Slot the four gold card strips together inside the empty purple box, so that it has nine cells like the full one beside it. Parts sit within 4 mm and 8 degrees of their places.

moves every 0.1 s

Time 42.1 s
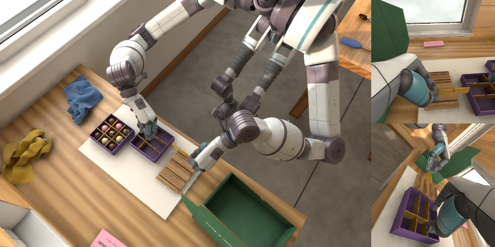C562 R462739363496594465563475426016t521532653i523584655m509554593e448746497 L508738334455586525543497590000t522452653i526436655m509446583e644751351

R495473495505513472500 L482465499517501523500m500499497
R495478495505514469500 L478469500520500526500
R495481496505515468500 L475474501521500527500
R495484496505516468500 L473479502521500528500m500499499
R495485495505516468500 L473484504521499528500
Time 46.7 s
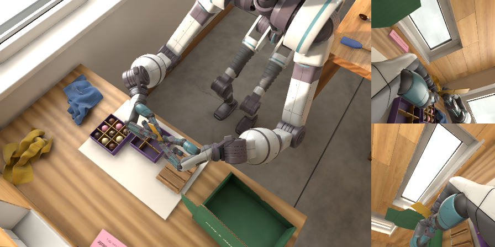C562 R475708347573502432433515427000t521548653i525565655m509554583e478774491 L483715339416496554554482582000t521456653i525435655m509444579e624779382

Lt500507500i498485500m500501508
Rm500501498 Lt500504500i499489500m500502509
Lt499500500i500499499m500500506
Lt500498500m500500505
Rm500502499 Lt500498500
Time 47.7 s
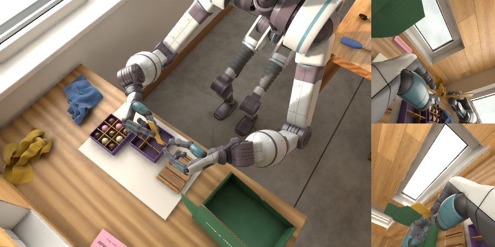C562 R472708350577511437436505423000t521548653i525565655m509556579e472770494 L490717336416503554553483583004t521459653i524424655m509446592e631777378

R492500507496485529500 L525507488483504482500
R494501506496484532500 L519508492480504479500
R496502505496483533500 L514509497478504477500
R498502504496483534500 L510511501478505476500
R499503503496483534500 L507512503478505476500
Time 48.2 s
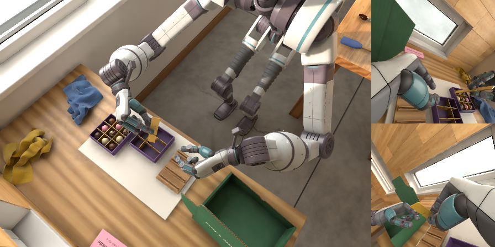C562 R469710353574551456467471410000t521548653i525565655m509556579e457756493 L500723332430550551555492583004t521459653i524424655m509446592e643760360

R501505503496483534500 L503513505478505476500
R502507503496483534500 L501515507478504477500
R503508503496483534500 L499516507481504480500
R504510503496484534500 L499517506485503484500
R505511502496484534500 L499514504490502489500
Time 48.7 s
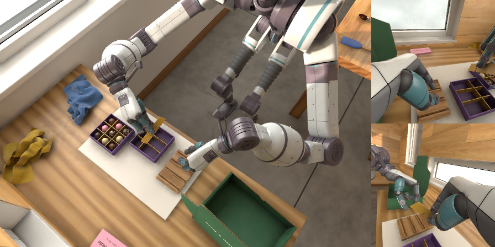C562 R469716355543585469516459410000t521548653i525565655m509556579e448744488 L502733334458585531559499581004t521459653i524424655m509446592e639747348

R506513502496483534500 L499511503494501493500
R506515502496483533500 L499506502
R506518502496484533500
R506524502497486529500 L500500500
R506528503498488525500
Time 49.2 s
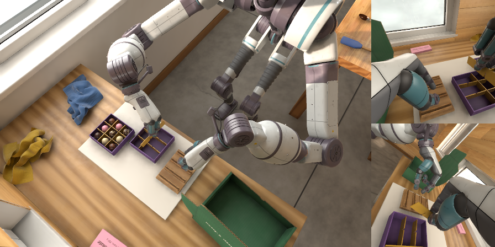C562 R470725356498595468560475424000t521548653i525565655m509556579e444737487 L502736335463589527559500580004t521459653i524424655m509446592e638746347

R505532502498491518500
R503530501499494512500
R501525501500497505500
R500517501
R501509500
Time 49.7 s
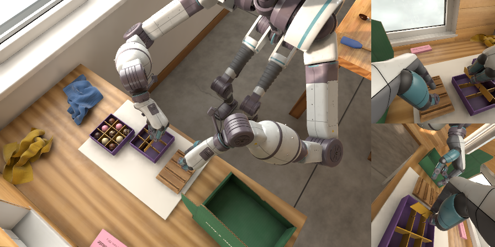C562 R471738357484593466570487430000t521548653i525565655m509556579e445740490 L502736335463589527559500580004t521459653i524424655m509446592e638746347

R501503500500500500500
hold
hold
R500504501493498499500
R500508503487497499500
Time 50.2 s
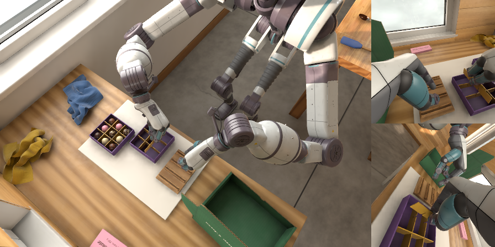C562 R471739357484592463571485431000t521548653i525565655m509556579e446741492 L502736335463589527559500580004t521459653i524424655m509446592e638746347

R500510504489498499500
R500507502
R501505500
R501504500
R500503500502500499500
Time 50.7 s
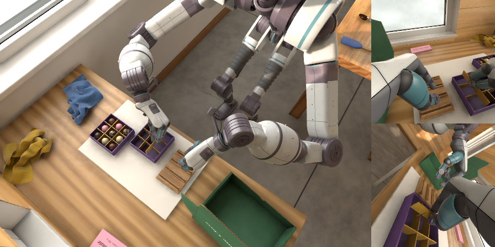C562 R472743357486588454572478434000t521548653i525565655m509556579e448746498 L502736335463589527559500580004t521459653i524424655m509446592e638746347

R499503500504500497500t502508498
R499503499
R500502499502500499500
R500501500
hold
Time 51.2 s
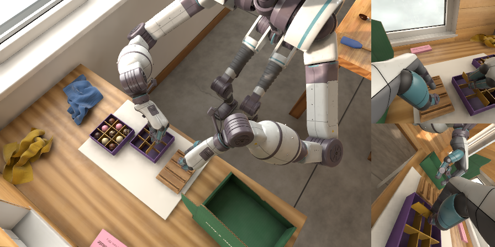C562 R472744357488590458571478433000t521548653i525565655m509556579e448746497 L502736335463589527559500580004t521459653i524424655m509446592e638746347

hold
hold
hold
R500501500
R500503500
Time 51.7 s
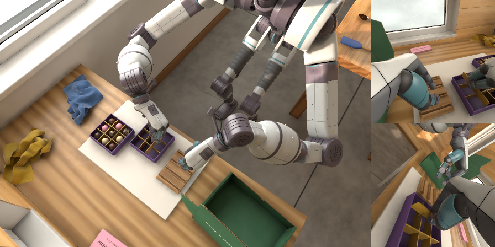C562 R471744357488590458571478433000t521548653i525565655m509556579e448746497 L502736335463589527559500580004t521459653i524424655m509446592e638746347

R499505499
R499506499
R499506499
R500506500
R500506500
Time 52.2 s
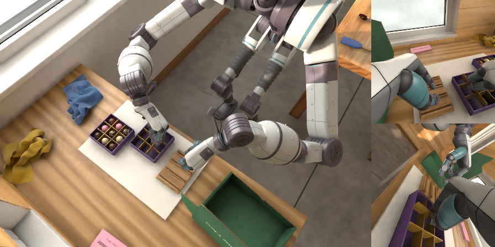C562 R471747357488590458571478433000t521548653i525565655m509556579e448747497 L502736335463589527559500580004t521459653i524424655m509446592e638746347

R500506500
R500506500
R500506500
R500506500
R500505500
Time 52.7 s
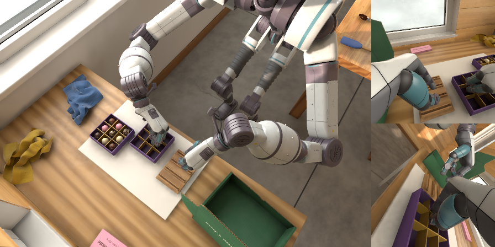C562 R471750357488590458571478433000t521548653i525565655m509556579e449748498 L502736335463589527559500580004t521459653i524424655m509446592e638746347

hold
hold
hold
Rt501506499i501493498
Rt500502499i500498499
Rt500499500i500501500
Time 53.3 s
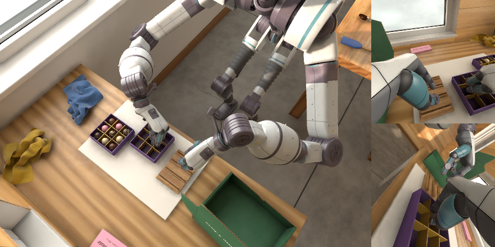C562 R471750357488590458571478433000t521547653i525565655m509556579e449748498 L502736335463589527559500580004t521459653i524424655m509446592e638746347

hold
Rt501500500i499504501
Rt501500500i499506501
Rt501497499i499507500
Rt500493499i498515500m500499505
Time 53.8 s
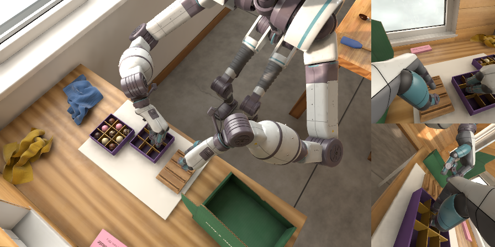C562 R471751357488590458571479433000t521545653i524569656m509556579e449748498 L502736335463589527559500580004t521459653i524424655m509446592e638746347

Rt500494500i498512500m500500507
Rt500498500i500504499m500498509
Ri500497499m500500505
Rt500501500
Ri500498500m500500503
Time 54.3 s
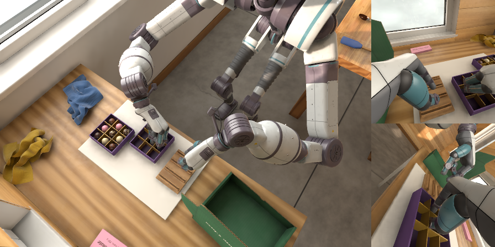C562 R471751357488590458571478433004t521541653i524575655m509555588e449748498 L502736335463589527559500580004t521459653i524424655m509446592e638746347

Rm500500503
Rt500501500
R500499500t500497500i499503500m500500503 Lt500503500i500497500
R500494500t500493500i499507500 L500498501t500506500i499494500
R501487500t500491500i499509500 L501494501t500508500i499492500
R502476499 L502489502
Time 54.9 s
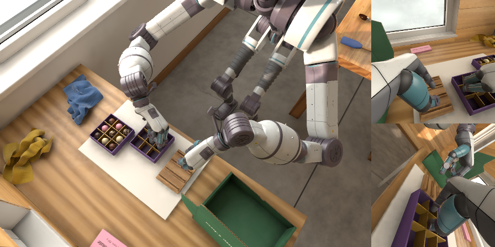C562 R471748357488590458571478433012t521535653i523581655m509555593e449747498 L502735335463589527559500580012t521465653i523419655m509446593e638746347

R504466498 L503486503
R506457495 L503482504
R509455493 L504480505t500501500
R510458492 L504479505
R510465492 L504480505
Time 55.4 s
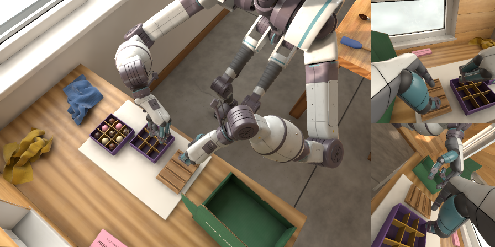C562 R475728355488590458571478433017t521532653i523584655m509555593e445739488 L504726337463589527559500581016t521468653i523416655m509446593e636743344

R508475494 L503481504
R506484496 L502484504
R502493498 L502488502e498491495
L501493502
R500500500 L501497501
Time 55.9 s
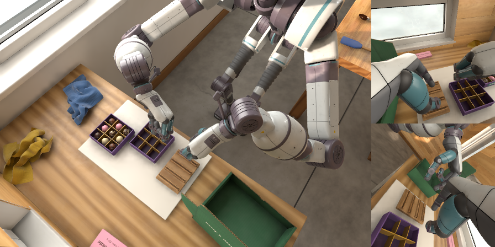C562 R477721353488590458571479433017t521532653i523584655m509555593e444736483 L505719339463589527559500581017t521468653i523416655m509446593e634739342

L500499501500501500500
R500500500
hold
hold
hold
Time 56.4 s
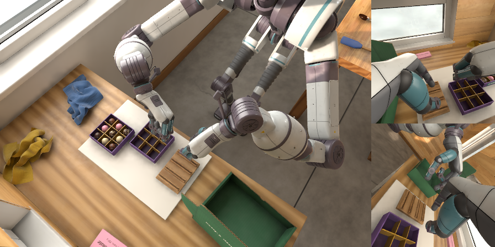C562 R477721353488590458571478433017t521532653i523584655m509555593e444736483 L505718339463589527560500580017t521468653i523416655m509446593e634739341

hold
hold
hold
hold
hold
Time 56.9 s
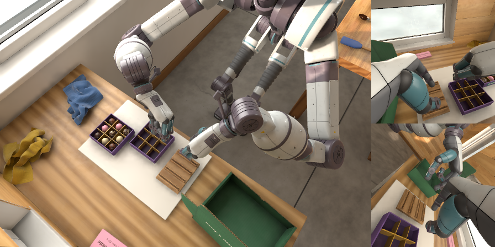C562 R477721353488590458571478433017t521532653i523584655m509555593e444736483 L505718339463589527560500580017t521468653i523416655m509446593e634739342

done
